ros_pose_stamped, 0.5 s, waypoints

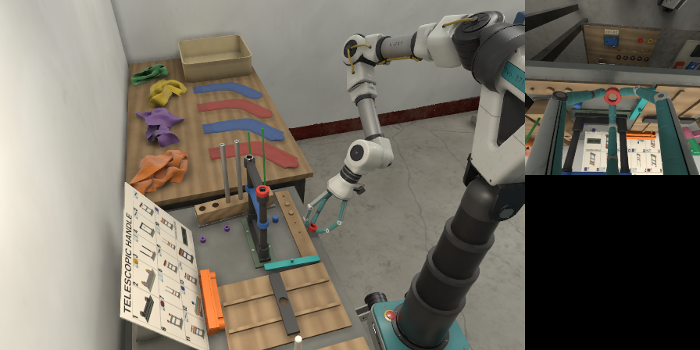R 386 -179 55, 47 10 -88, 24 94 23, 28, tips 0 -20 198, 18 10 199, -17 10 199. Base. Camera 610 594 951, -6 -76 -65, -100 10 -2
pose: {position: {x: 0.3860, y: -0.1795, z: 0.0548}, orientation: {x: 0.145, y: 0.958, z: 0.085, w: 0.233}}
gripper: {position: 0.0279}
thumb: {thumb_x: 0.0000, thumb_y: -0.0203, thumb_z: 0.1983}
index: {index_x: 0.0184, index_y: 0.0104, index_z: 0.1986}
middle: {middle_x: -0.0170, middle_y: 0.0099, middle_z: 0.1989}
base: {forward: 0.0000, left: 0.0000, turn_left: 0.000}

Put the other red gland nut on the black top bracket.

pose: {position: {x: 0.4190, y: -0.1929, z: 0.1904}, orientation: {x: -0.046, y: 0.983, z: 0.084, w: 0.154}}
gripper: {position: 0.0134}
thumb: {thumb_x: 0.0000, thumb_y: -0.0090, thumb_z: 0.1950}
index: {index_x: 0.0024, index_y: 0.0021, index_z: 0.1931}
middle: {middle_x: -0.0017, middle_y: 0.0012, middle_z: 0.1933}
base: {forward: -0.0001, left: 0.0001, turn_left: 0.000}
